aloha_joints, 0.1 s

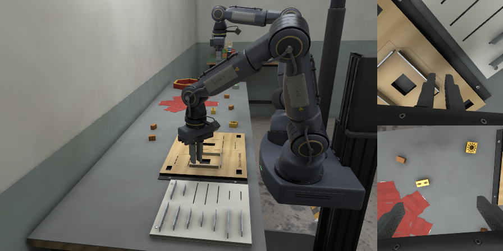R joints -14 1 -19 79 -20 97 -8, 373 -361 276, 0 0 -100, 0 100 0, 110. L joints 1 17 6 110 -27 57 -26, 409 224 51, 0 0 -100, 72 69 1, 14. Torso joints 457. Base. Camera 282 1065 512, 16 -91 -37, -99 -17 -3
[0.020, 0.304, 0.107, 1.927, -0.465, 0.990, -0.449, 0.13, -0.242, 0.017, -0.337, 1.385, -0.346, 1.699, -0.146, 1.00, 0.457, 0.000, 0.000, 0.000]

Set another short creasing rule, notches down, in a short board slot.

[0.102, 0.298, 0.115, 1.897, -0.463, 0.998, -0.707, 0.13, -0.242, 0.017, -0.337, 1.385, -0.346, 1.699, -0.146, 1.00, 0.457, 0.000, 0.000, 0.000]
